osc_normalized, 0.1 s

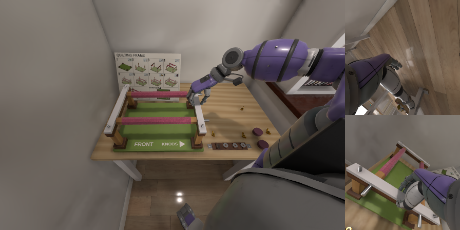R 371 -400 940, -1 1 -100, 64 77 0, 27, tips 15 25 124, 24 67 125, 6 67 125, -10 43 56. L -196 246 483, -65 -65 -40, 31 -70 64, 96, tips 15 12 123, 21 -106 124, 4 -106 125, -13 -107 122. Base. Head -40 50. Camera 140 -50 1324, 49 -42 -76, -64 -76 0

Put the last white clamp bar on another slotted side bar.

[0.001, -0.001, 0.073, 0.000, 0.000, 0.000, 0.33, 0.000, -0.015, 0.000, 0.000, 0.016, 0.000, 0.000, 0.015, 0.000, 0.000, -0.003, 0.007, 0.000, 0.000, 0.000, 0.000, 0.000, 0.000, -1.00, 0.000, 0.000, 0.000, 0.000, 0.000, 0.000, 0.000, 0.000, 0.000, 0.000, 0.000, 0.000, 0.000, 0.000, 0.000, 0.000, 0.000]
